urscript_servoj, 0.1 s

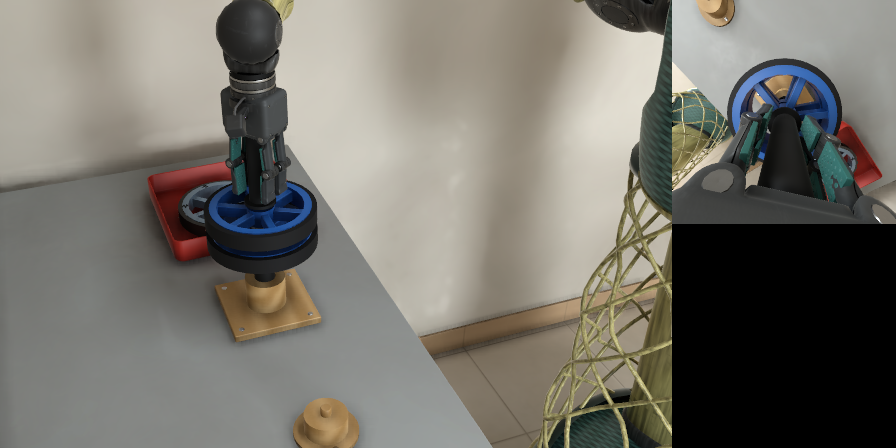R joints 138 71 33 114 -81 -75 21, 620 -475 235, 0 1 -100, 23 -97 -1, 40. Torso joints 684. Camera 1294 385 868, -58 -60 -55, -72 70 0
servoj([2.4074, 1.2464, 0.5734, 1.9924, -1.4192, -1.3037, 0.3715])
rq_move(165)
set_torso([0.684])

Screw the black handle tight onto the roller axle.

servoj([2.3833, 1.2556, 0.6013, 1.9938, -1.4314, -1.3122, -0.0675])
set_torso([0.685])
